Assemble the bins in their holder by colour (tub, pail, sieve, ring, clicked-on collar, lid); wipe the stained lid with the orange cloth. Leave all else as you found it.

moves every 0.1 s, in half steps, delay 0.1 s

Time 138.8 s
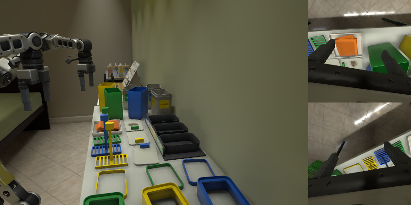C515 R395550436500600500507500600110e366505370 L410556533500600500507500600110e345497565

hold
R500496500 L500496500
R500486500e500486500 L500486500e500486500
R500472500e500470500 L500472500e500470500
R500460500e500460500 L500460500e500460500
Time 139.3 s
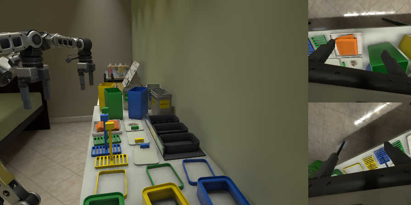C515 R395547436500600500507500600110e366502370 L410553533500600500507500600110e345494565

R500450500e500456502 L500450500e500456498
R500450500e500456502 L500450500e500456498
R500458500e500458500 L500458500e500458500
R500460500e500458500 L500458500e500458500
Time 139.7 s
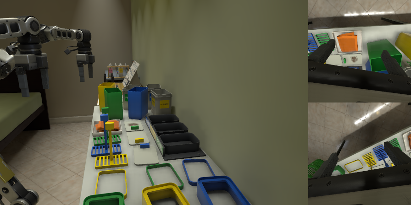C515 R395537436500600500507500600110e366495371 L410543533500600500507500600110e345487565

R500460500e500458500 L500458500e500458500
R500458500e500458500 L500458500e500458500
R500460500e500460500 L500460500e500460500
R500460500e500460500 L500462500e500462500
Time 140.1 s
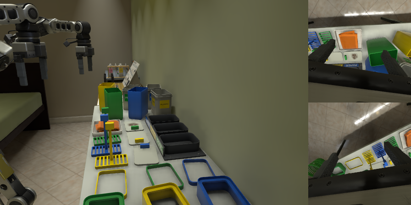C515 R395528436500600500507500600110e366485371 L410534533500600500507500600110e345477565

R500462500e500462500 L500462500e500462500
R500462500e500462500 L500462500e500462500
R500464500e500464500 L500464500e500462500
R500472500e502466498 L500472500e502466502
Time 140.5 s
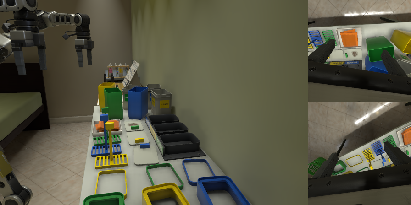C515 R395519436500600500507500600110e366475371 L410524533500600500507500600110e345467564

R500486500e502478498 L500486500e502478502
L500498500
hold
hold
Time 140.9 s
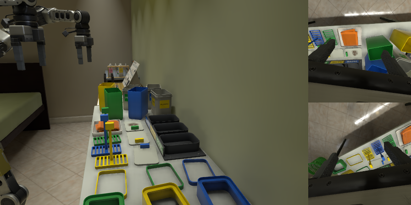C515 R395517436500600500507500600110e367472370 L410523533500600500507500600110e345464565

R500498500
hold
B506500506
B520500518
B535501532
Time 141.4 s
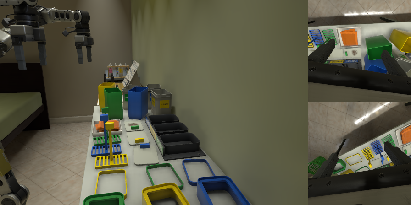C515 R397517437500600500506500600110e368472371 L410522535500600500506500600110e345464565

L506504503 B545502542
R504502502 B548502545
B544501540
B532501529
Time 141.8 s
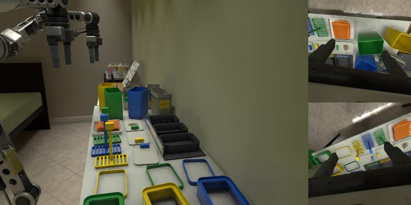C515 R418517450500600500493500600110e395472380 L419523548500600500493500600110e350464570

B515501514
L496498498 B507500504
B513500504
B526500509
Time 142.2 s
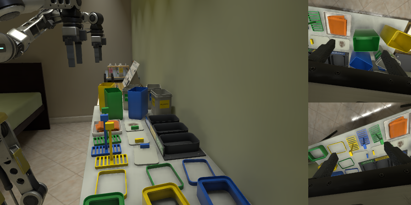C515 R425517455500600500489500599110e409472385 L422522553500600500489500599110e353464572

R510504501 B540501514
B550501518
B557501521
B561501522
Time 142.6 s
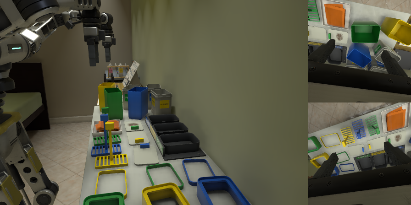C515 R447517463500600500484500599110e435472393 L438523561500600500484500599110e368464577

L502500502 B563501522
B562501522
B557501520
B550501518
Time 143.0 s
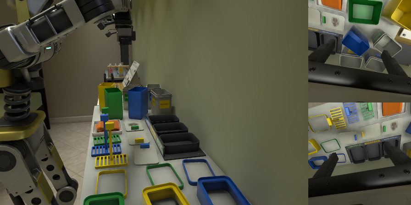C515 R474517475500600500477500597110e466472404 L459523573500600500477500597110e387464583

L498498498 B540501515
B530500511
B518500506
hold
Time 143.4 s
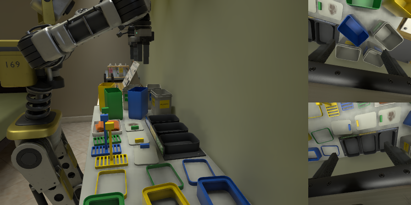C515 R487517482500600500474500597110e480472410 L468523579500600500474500597110e396464587

hold
B500500500
Le501488492
Le500470480
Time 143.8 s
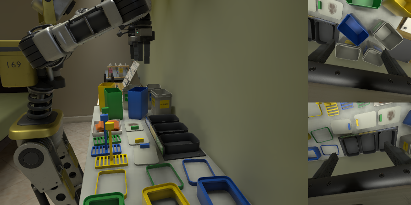C515 R487517482500600500474500596110e482472411 L468523579500600500474500596110e397463587

Le503460472
Le503456468
L500500500e506458464
Le508460461
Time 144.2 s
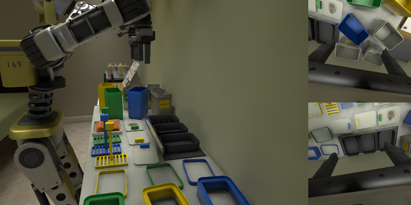C515 R487517482500600500474500597110e482472411 L468523579500600500474500596110e397456582

Le508466467
hold
hold
hold
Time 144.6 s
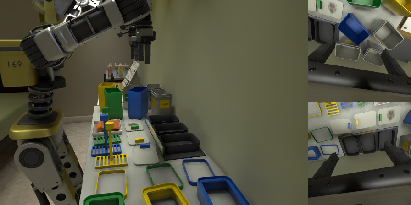C515 R487517482500600500474500596110e482472411 L469523579500600500474500596110e399449575

hold
hold
L487504505500498500500e489508511
L473512509500494502500e473520525
L452522515500488500500e452534539
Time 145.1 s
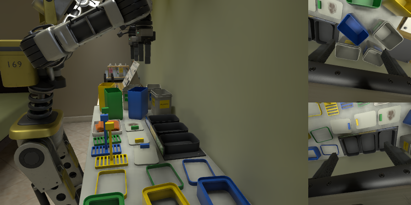C515 R487517482500600500474500597110e482472411 L468523579500600500473500596110e398450576

L433530521500484500500e432536539
L419538524500480500500
L415542523500480500500
L413542523500480500500
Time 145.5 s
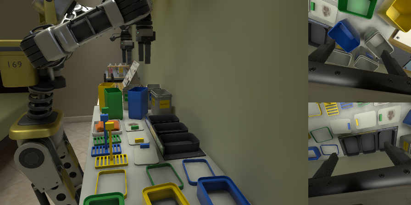C515 R487517482500600500474500597110e482472411 L451531584500600500460500592110e379459585

L413544525500480502500e419524502
L411544525500480502500e427510488
L411542525500480502500e430498477
L411540525502478500500
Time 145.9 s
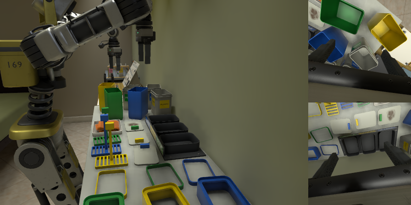C515 R487517482500600500474500597110e482472411 L435539589500600500448500586110e366463585

L411540527502478502500
L417538525500482502500
L425536522500486502500
L444528516500492500500
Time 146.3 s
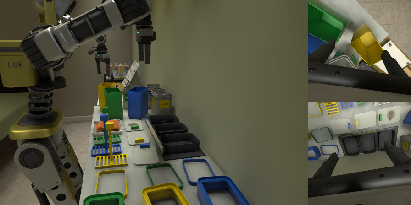C515 R487517482500600500474500597110e482472411 L414549595500600500435500576110e352460577

L467518509500496500500
L485508505
hold
hold
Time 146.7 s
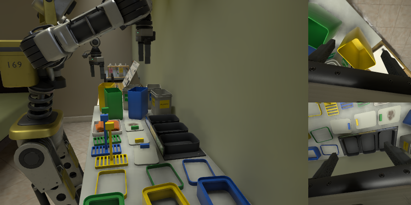C515 R487517482500600500474500597110e482472411 L407553597500600500433501574110e350460575

hold
Le496506504
Le481526508
Le472544513
Le470550513
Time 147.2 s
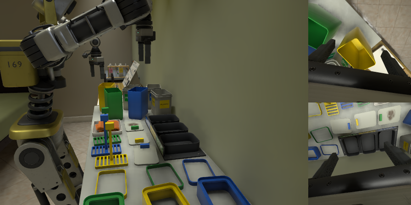C515 R487517482500600500474500597110e482472411 L407552597500600500433500574110e348462576

Le475550511
Le477548510
Le479550510
Le483552510
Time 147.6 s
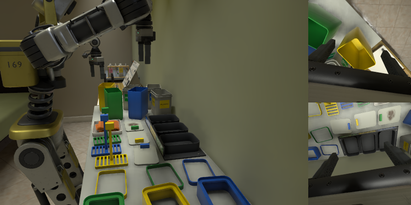C515 R487517482500600500474500597110e482472411 L407552597500600500433500574110e341476579

Le485550508
Le489548507
Le491548507
Le491544505
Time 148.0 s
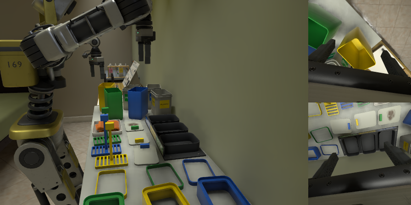C515 R487517482500600500474500597110e482472411 L407553597500600500433500574110e338484580

Le497544506
Le494546503
Le498544504
Le500544504
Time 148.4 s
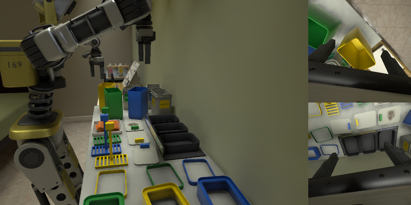C515 R487517482500600500474500597110e482472411 L407552597500600500433500574110e337495581

hold
Le502514502
hold
hold
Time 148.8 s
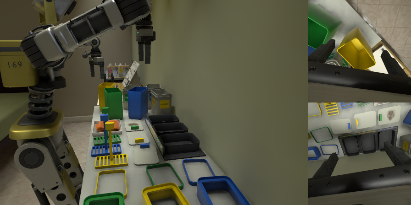C515 R487517482500600500474500597110e482472411 L408552597500600500433500574110e337501582

R500502498 L502500500
R501502486 L512500503502496498500
R505506470 L527502511505490494500
R510516445 L552506520511484491500
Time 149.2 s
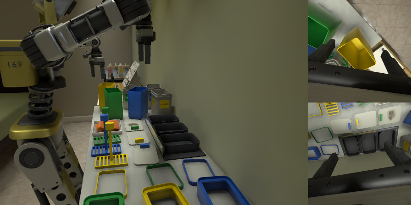C515 R487517480500600500474500597110e482473408 L409553598501600501431500572110e339501583

R512526423 L574512526515476488500
R514532409 L583518531518472486500
R514534403 L587520535518470486500
R514536401e471528411 L587518535519470488500
